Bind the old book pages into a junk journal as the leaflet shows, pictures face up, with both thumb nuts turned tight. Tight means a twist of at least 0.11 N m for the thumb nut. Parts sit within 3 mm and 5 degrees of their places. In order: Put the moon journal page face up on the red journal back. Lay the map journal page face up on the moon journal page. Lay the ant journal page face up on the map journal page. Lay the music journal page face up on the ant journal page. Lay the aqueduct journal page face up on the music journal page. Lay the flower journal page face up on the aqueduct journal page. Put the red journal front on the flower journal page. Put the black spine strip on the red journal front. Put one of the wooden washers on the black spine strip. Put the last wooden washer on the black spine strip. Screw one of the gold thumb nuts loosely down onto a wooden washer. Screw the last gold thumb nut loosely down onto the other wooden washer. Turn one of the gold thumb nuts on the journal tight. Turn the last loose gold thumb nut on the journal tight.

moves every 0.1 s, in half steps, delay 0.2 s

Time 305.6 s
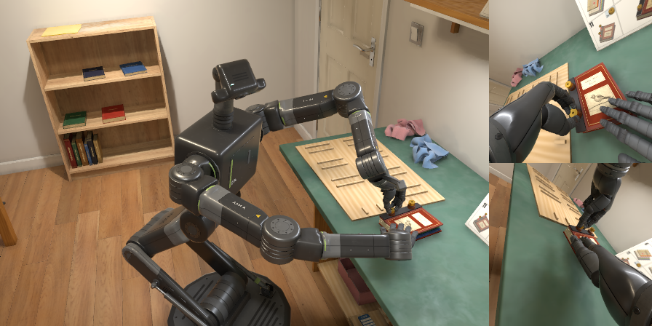C531 R598739504510597521537477590029t555604574i527643596m504653602r482645597l460623585e511687467 L605723542500600500415500447010t519468624i524441625m505445625r490459556l478459551e578653603

L502498499499534498500t496473489i497515494m500511494
L502498499497536499500t495470486i497517493m500512493
L502496499498532501500m500511494
L501496497500526500500t492471487
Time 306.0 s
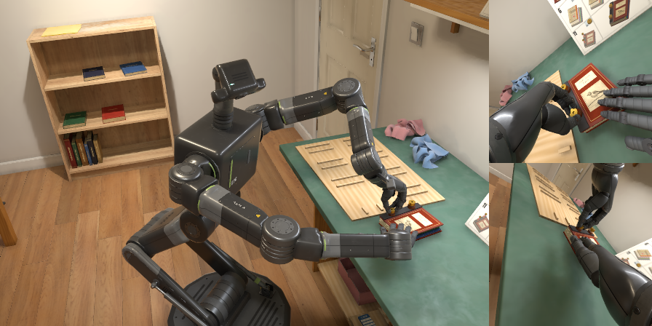C531 R597738504510597521537477590029t555604574i527643596m504653602r482645597l460623585e511687467 L605723542500600500405500468009t522467624i523440625m505446624r490457556l478458551e579652608

L500496496499516498500t490471487m499510494
Rm499481517
Lt488472487
hold
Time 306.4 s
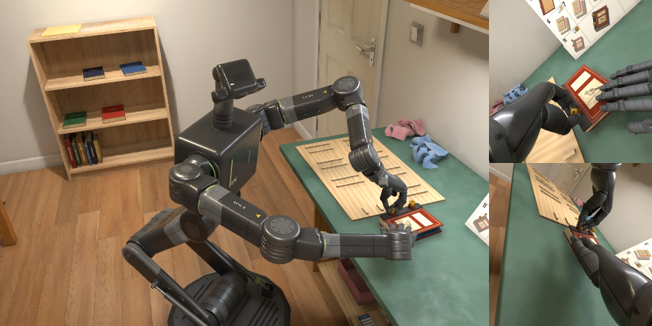C531 R598739504510597521537477590029t555604574i527643596m504653602r482645597l460623585e511687467 L605723542500600500402500482008t523466623i524440625m505447624r490457556l478458551e579652613

Ri500500501 Lt488472487
Ri500499501 Lt492480492i498513495m501507496
Ri500500501 Lt497494498i499504499m500502499
Lt500501500i500499500m500499500
Ri500499501 Lt500501500i500499500m500498500
Ri500500501 Lt499502500i500498500m500498500
Lt499502500i500498500m500497500
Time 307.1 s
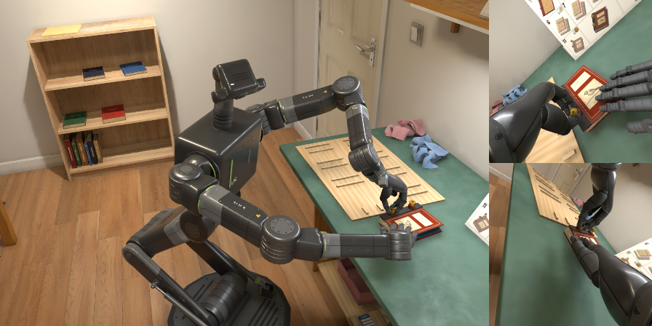C531 R598739504510597521537477590030t555604574i527644597m504654602r482645597l460623585e511687467 L605723542500600500402500483011t524468624i524438626m504446624r490457556l478458551e579652613

Lt497506500i500494499m500490500r500501502l500501501
Lt494508501i500494500m501485501r500502504l500501502
Ri500498502 Lt494505501i500496500m501485501r501503505l501502505
Rm499480518 Lt495502501m502493501r500501506l501501503
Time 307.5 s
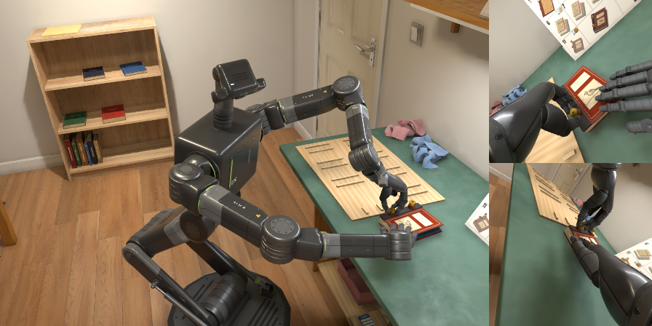C531 R598739504510597521537477590030t555604574i527644597m504654602r482645597l460623585e511687467 L605722541500600500401500483020t522472624i524434625m504440624r490458557l478458551e579652614

Ri500498501 Lt497499500m501500500l501502505
Ri501500499 Lr500500504
Rm500480517 Lr500500502
Ri501500500 Lr500500502l500500502
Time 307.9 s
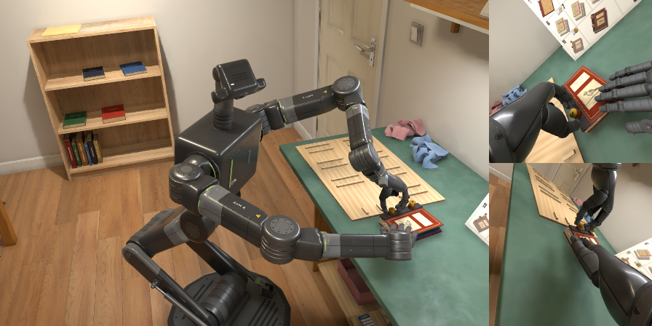C531 R598739504510597521537477590029t555604574i527643597m504654602r482645597l460623585e511687467 L605722541500600500401500483029t516475625i524431625m506430625r490459563l478461557e579652613

hold
Ri499500500
Ri499500500 L501486502r500500501
L501466502e495482503
L506460503500490500500e494478497
L515474505500478500500t499501500e495486487
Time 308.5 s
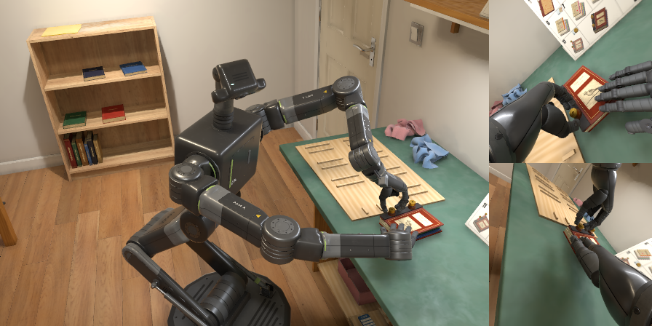C531 R598739504510597521537477590030t555604574i527643596m504654602r482645597l460623585e511687467 L606721541500600500402500483028t516475624i524431625m506432625r490460566l478461559e579651614

L521494508501468502500
L525500511501464502500
L525502511500462500500
Rm499480518 L525500511500462500500m501499500
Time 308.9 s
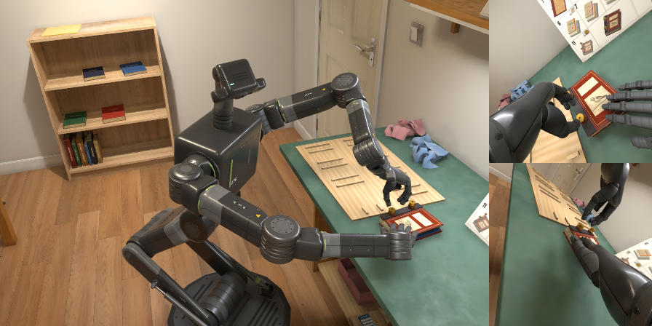C531 R598739504510597521537477590030t555604574i527643596m504653602r482645597l460623585e511687468 L608716542500600500405500470029t515475624i524431625m506432625r490460566l478461559e578649612

L525500511500464500500
L523500512500464500500
L523500512502464499500
L525500511502462499500i500499500e496506470
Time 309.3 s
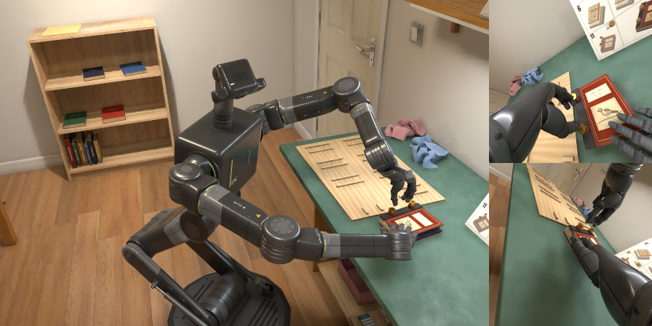C531 R598739504510597521537477590030t555604574i527643596m504654601r482645597l460623585e511687468 L614717545499600500417499444030t515475624i524431625m507431625r490460566l478461559e578652606

Rm500479518 L525500511500462500500
L525500511500464500500
L523500512500464500500
L522500510500466500500t500501500
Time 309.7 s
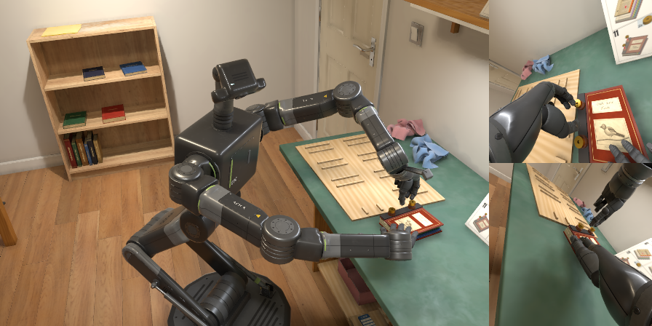C531 R598739504510597521537477590030t555604574i527643596m504654601r482645597l460623585e511687467 L618717547499600500433500426030t515475624i524431625m507431625r490460566l478461559e578653602

L518500508500472500500
L513500506500480500500
Rm499479518 L507498505502488499500
L504500502500494500500
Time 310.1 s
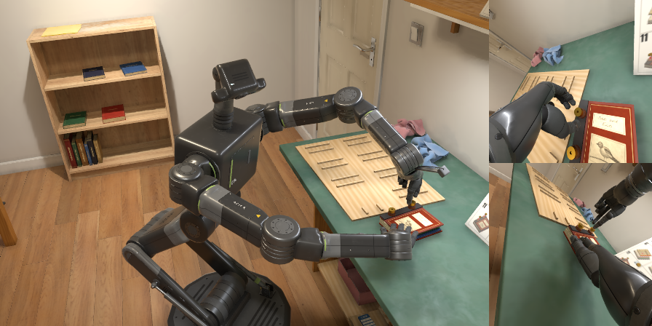C531 R598739504510597521537477590030t555604574i527643596m504653602r482645597l460623585e511687467 L623718549499600500451499413031t515476624i524430625m507431625r490460566l478461559e578656597

L501500502
L501500502500498500500
hold
hold
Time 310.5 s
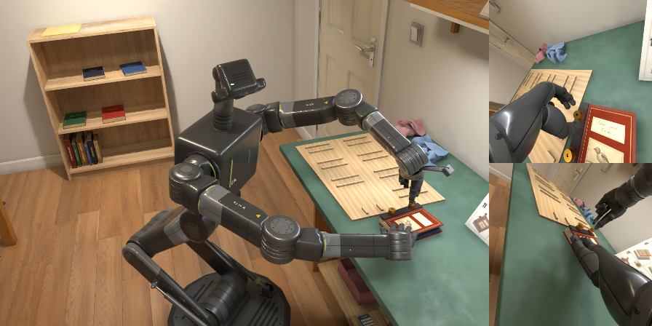C531 R598739504510597521537477590030t555604574i527643596m504653602r482645597l460623585e511687467 L624718549499600500457499410031t515476624i524430625m507431625r490460566l478461559e578657596

hold
L500506500
L500512500
L500516500
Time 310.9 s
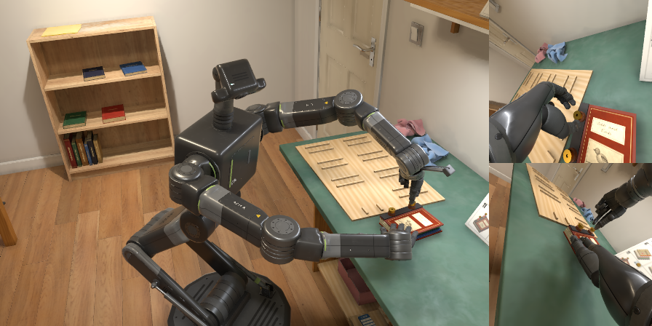C531 R598739504510597521537477590030t555604574i527643596m504653602r482645597l460623585e511687467 L624718549499600500457500410031t515476624i524430625m507431625r490460566l478461559e578657595

L498514501
Rm500479517 L498510501
L500506500
L500502500
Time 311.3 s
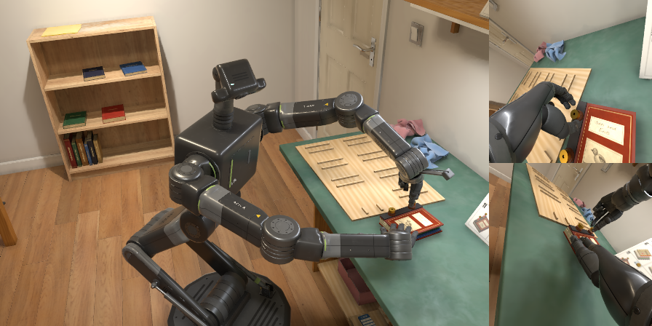C531 R598739504510597521537477590030t555604574i527643596m504653602r482645597l460623585e511687467 L624721549499600500457500410031t515476624i524430625m507431625r490460566l478461559e578659595

Rm500479518
Rm500478518
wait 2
Rm500477519 Lt500494500i500505500m500505500
Rm500479518 Lt500489500i500511500m500511500
Lt501496500i500502500m499501500r500500499
